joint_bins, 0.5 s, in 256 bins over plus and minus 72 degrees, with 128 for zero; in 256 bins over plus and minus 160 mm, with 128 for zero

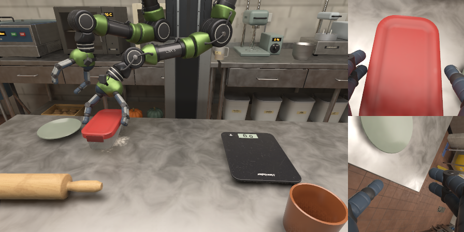R joints 43 -24 129 0 -103 5, 313 -446 134, 45 -50 -74, 50 -55 67, 65, tips 0 -42 146, 12 40 146, -12 40 146. L joints -62 14 70 -17 -31 145, 447 -264 64, 67 0 -74, -1 -100 -1, 112, tips 0 65 145, 12 -64 146, -12 -64 146. Torso joints 813. Camera 1020 -4 387, -88 -5 -46, -6 100 0

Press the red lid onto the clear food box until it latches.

128 128 128 128 128 128 131 128 128 128 128 128 128 128 128 128 128 122 152 134 111 121 254 128 135 128 128 120 128 128 120 128 128
